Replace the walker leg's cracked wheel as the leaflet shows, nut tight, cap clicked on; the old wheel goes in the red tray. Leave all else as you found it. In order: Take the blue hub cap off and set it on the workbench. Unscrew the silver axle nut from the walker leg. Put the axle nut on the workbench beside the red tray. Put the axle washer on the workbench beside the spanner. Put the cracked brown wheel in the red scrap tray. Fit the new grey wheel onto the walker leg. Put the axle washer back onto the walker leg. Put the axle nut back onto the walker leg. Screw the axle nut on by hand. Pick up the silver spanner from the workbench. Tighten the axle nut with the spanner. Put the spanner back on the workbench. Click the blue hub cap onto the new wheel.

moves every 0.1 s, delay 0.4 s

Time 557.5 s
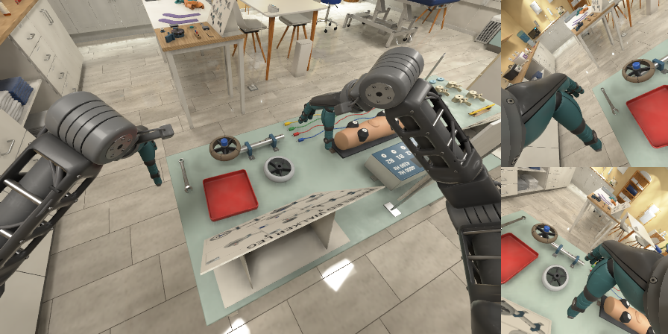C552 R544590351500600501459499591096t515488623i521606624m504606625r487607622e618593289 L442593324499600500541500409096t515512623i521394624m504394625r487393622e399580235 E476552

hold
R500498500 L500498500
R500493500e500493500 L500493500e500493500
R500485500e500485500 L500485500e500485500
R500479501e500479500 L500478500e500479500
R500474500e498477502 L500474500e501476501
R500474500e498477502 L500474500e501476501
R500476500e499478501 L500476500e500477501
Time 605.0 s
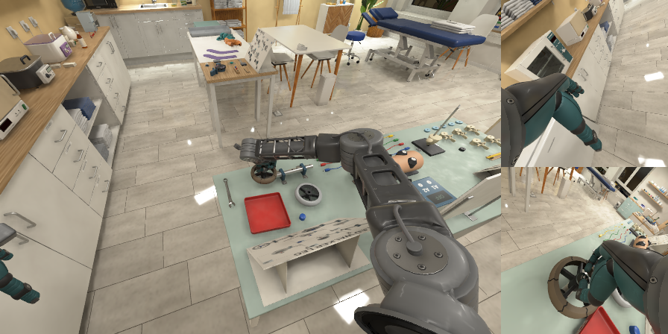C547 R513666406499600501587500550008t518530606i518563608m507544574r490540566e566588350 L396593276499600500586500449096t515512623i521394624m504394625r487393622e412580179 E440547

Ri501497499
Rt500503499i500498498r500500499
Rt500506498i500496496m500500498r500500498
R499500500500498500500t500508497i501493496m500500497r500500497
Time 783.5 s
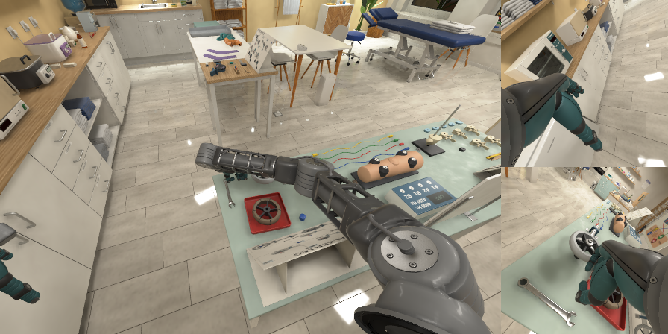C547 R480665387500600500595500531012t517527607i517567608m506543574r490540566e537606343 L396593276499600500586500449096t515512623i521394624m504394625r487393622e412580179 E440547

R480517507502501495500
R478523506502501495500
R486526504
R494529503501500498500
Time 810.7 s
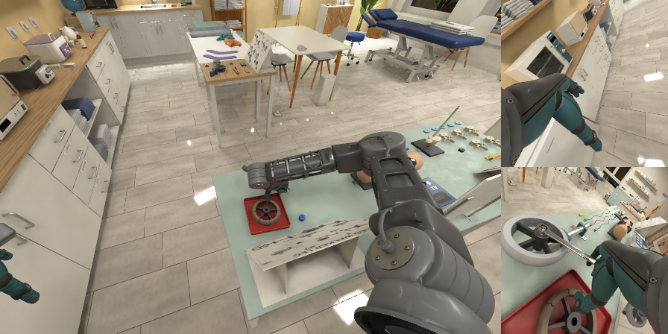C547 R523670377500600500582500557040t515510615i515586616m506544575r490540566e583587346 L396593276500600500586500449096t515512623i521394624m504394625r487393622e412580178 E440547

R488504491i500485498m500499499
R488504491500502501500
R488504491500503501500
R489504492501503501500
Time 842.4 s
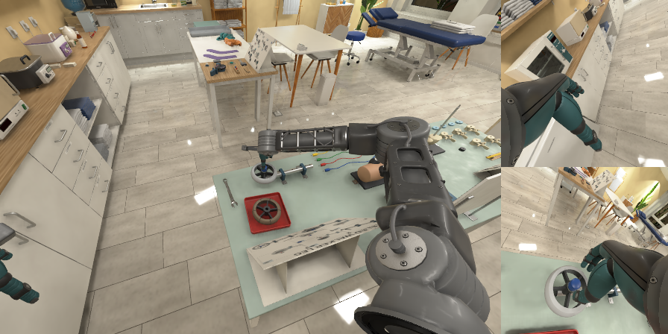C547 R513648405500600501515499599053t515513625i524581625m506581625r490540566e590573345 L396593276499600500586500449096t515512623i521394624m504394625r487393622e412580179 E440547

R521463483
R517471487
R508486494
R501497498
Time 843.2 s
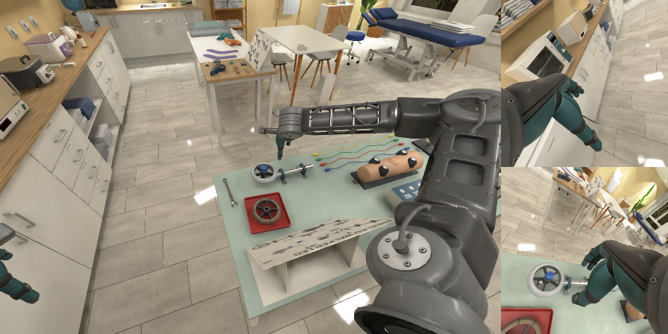C547 R526625395500600501515499599062t515508625i524585626m506586626r490540566e603553334 L396593276499600500586500449096t515512623i521394624m504394625r487393622e412580179 E440547

hold
hold
hold
hold
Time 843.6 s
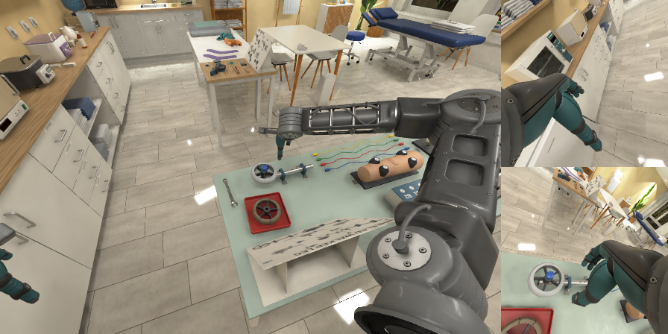C547 R526625395500600500515500599062t515508625i524585626m506586626r490540566e603553334 L396593276499600500586500449096t515512623i521394624m504394625r487393622e412580179 E440547

hold
hold
hold
hold
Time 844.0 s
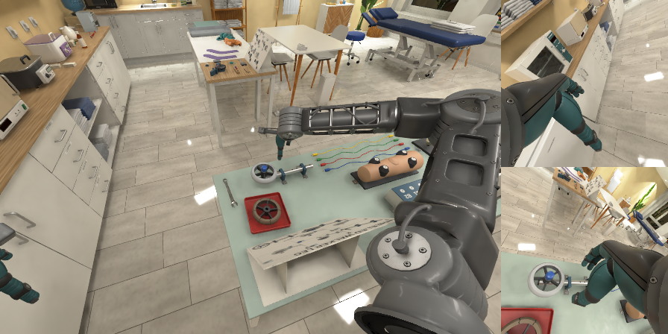C547 R526625395500600500515500599062t515508625i524585626m506586626r490540566e603553334 L396593276499600500586500449096t515512623i521394624m504394625r487393622e412580179 E440547

done
